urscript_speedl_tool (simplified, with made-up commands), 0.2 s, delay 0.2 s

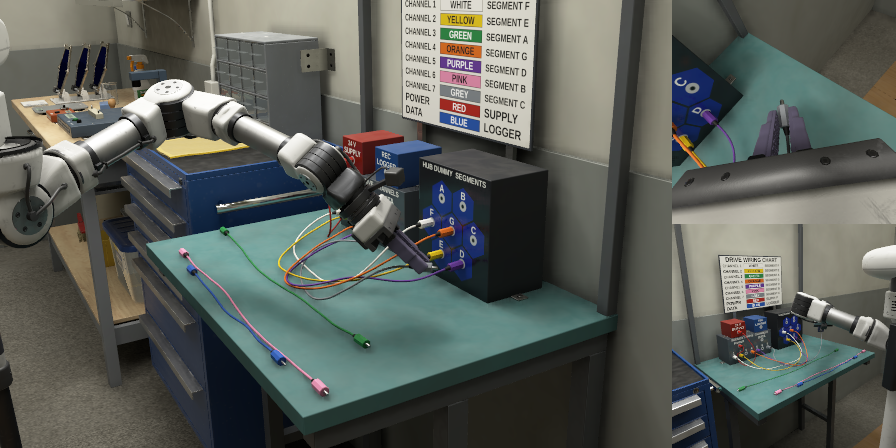R 121 448 1134, 69 71 -14, -21 1 -98, 14. Base. Camera 563, -1 32 95, 100 4 0

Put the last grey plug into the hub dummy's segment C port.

speedl(in_tool([0.032, -0.094, 0.006, 0.51, -0.01, -0.53]), a=5)
rq_move(255)
set_base([0.000, 0.000, 0.00])
